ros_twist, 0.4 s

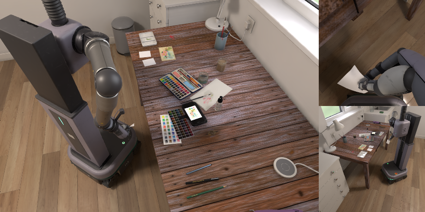R -12 -321 684, 73 21 -64, -33 -71 -62, 0, tips 12 32 106, 15 43 106, 5 37 58, -9 35 51. Camera -445 -796 1635, 53 34 -78, 52 -85 -2

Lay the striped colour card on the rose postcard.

twist: {linear: {x: -0.002, y: -0.001, z: 0.098}, angular: {x: 0.00, y: 0.00, z: 0.00}}
gripper: {position: 0.000}
thumb: {thumb_x: 0.000, thumb_y: 0.000, thumb_z: 0.000}
index: {index_x: 0.000, index_y: 0.000, index_z: 0.000}
middle: {middle_x: 0.000, middle_y: 0.000, middle_z: 0.000}
ring: {ring_x: 0.000, ring_y: 0.000, ring_z: 0.000}
